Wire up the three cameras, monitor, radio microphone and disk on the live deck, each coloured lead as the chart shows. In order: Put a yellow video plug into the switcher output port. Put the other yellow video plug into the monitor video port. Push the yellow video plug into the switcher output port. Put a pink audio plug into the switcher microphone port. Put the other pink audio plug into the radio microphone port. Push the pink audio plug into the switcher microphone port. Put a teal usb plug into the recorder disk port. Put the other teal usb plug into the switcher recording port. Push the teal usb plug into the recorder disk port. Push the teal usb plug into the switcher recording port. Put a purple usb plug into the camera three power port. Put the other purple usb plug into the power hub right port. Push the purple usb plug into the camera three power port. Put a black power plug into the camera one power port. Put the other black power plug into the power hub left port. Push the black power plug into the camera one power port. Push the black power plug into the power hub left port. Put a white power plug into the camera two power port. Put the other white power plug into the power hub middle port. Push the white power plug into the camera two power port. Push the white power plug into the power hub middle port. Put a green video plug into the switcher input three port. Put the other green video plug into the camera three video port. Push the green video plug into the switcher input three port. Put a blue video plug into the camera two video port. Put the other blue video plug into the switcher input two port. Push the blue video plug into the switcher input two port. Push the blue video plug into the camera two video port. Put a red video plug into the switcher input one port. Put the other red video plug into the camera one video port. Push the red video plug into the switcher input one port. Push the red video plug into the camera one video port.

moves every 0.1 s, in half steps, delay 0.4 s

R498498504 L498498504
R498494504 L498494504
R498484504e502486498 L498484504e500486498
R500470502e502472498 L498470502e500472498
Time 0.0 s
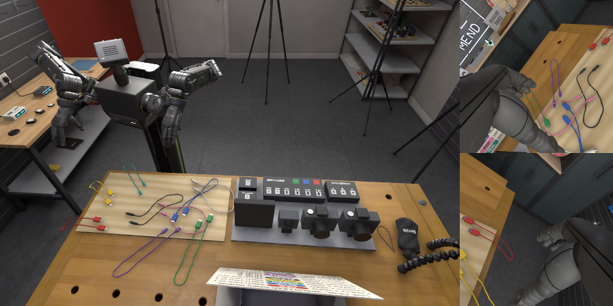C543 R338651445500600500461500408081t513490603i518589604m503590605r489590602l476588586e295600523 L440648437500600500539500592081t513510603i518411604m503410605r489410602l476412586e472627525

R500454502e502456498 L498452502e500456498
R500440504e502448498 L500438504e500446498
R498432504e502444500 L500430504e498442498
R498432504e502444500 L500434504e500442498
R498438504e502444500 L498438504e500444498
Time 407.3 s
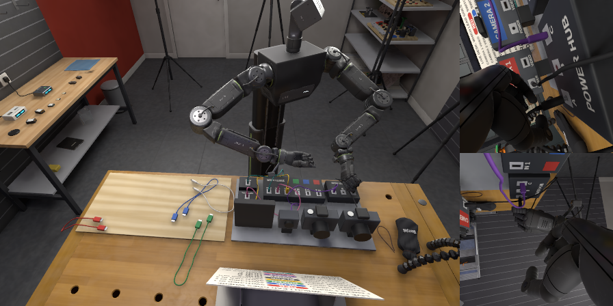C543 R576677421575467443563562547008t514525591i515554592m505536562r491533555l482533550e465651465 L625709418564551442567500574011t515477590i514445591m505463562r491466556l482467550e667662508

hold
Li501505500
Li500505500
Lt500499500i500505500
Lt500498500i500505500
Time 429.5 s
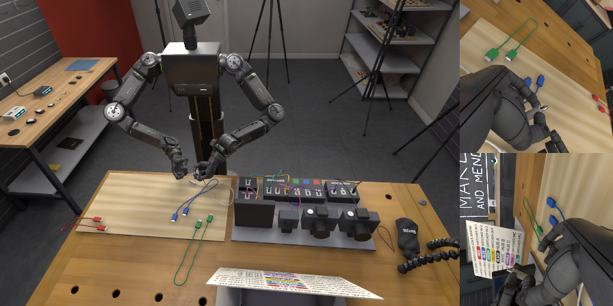C543 R446699441577468444472561426023t514514590i514564592m505536563r491533555l482533550e360665502 L454696432403525494482449584002t514473590i516455592m506462552r492465547l482465543e545677508

hold
L500498504t501488494r499499499
hold
R496500502
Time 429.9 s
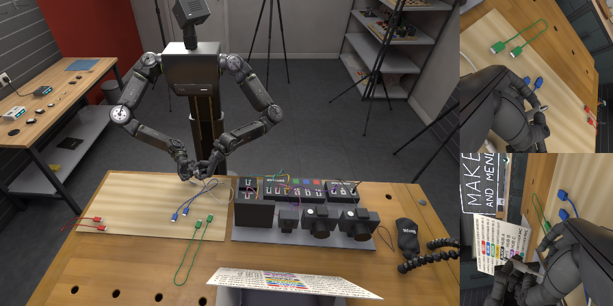C543 R452699439578467446470556423023t514514590i514564592m505536563r491533555l482533550e365666500 L454694431402515485479441578002t514473590i516455592m506462552r492465547l482465543e545679510

hold
hold
hold
hold
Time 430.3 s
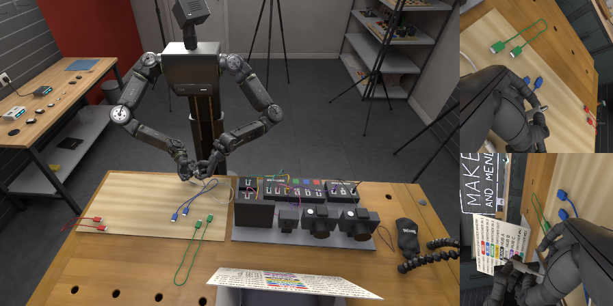C543 R452699439578467446470556423023t514514590i514564592m505536563r491533555l482533550e365666500 L454694432402515485479441578002t513473590i516455592m506462552r491464547l482465543e545679510

R508496496494502496500t500502500i500497500
R516492488490504494500t500505500i500495500
R528488482486504492500i500495500
R532484478488504494500i501495500
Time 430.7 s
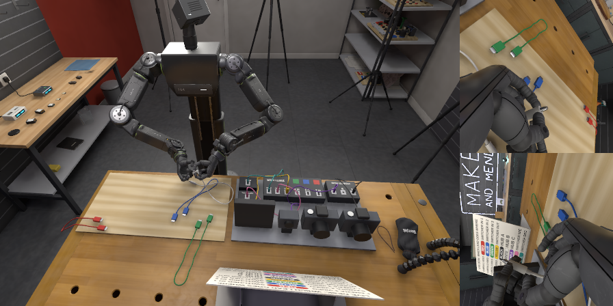C543 R452699438578467446470556423023t514514590i514564592m505536563r491533555l482533550e365666500 L454694432402515485479441578002t513472590i516455592m506462552r491464547l482465543e545679511

R530484480490504496500i501495500
R524486482t501502500i501495500
R514490490t501503500i501495500
Rt500504500i500495500
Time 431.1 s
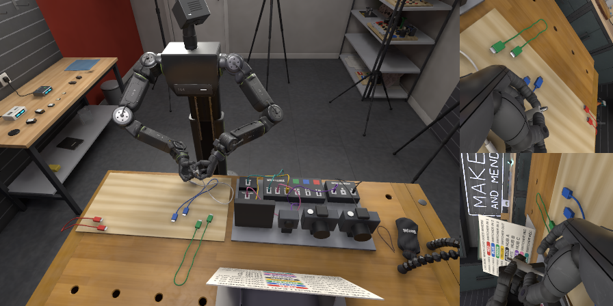C543 R454698436576463446470553421017t514518590i514559592m505536563r491533555l482533550e368668500 L454694432402516485479441578002t513472590i516455592m506462552r491464547l482465543e545679511

Rt500504500i500495500
Rt500504500i500495500
Rt501504500i501494500
Rt500503500i500500499
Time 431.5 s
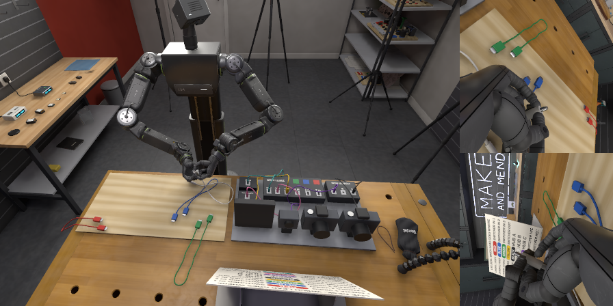C543 R458696434574460447470551419011t514521591i515553592m505536563r491533555l482533550e373669498 L454694432402515485479441578002t513472590i516455592m506462552r491464547l482465543e545679510

Rt500503500
Rt500503500
Rt500504500
Rt500504500
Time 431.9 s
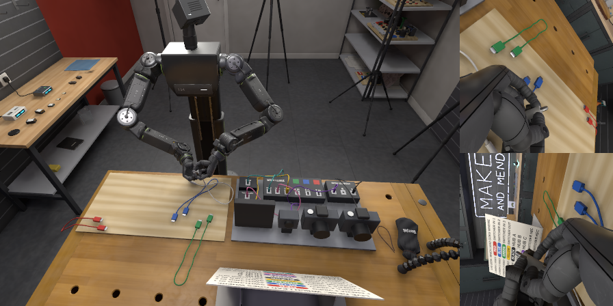C543 R458696433574460447470551420004t515526591i515549593m505536563r491533555l482533550e373669498 L454694432402515485479441578002t513473590i516456592m506462552r491464547l482465543e545679511

Rt500504500
Rt500501499i500497499
Rt501505496i502493496m500500498r500501498l500500498
Rt501509494i502489494m500500497r500500497l501500498
